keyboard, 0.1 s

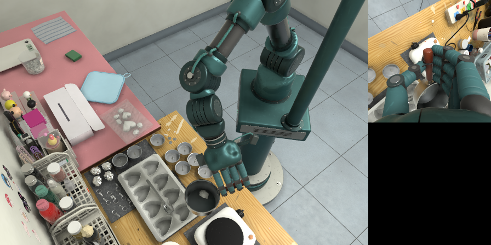R 144 781 359, 37 81 -45, 8 -51 -85, 10, tips 0 -16 144, 35 12 146, 12 12 147, -12 12 146, -35 12 147. Camera 960, 0 80 60, 100 0 0

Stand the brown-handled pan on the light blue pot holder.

> a17 r1 w16 e4 x10
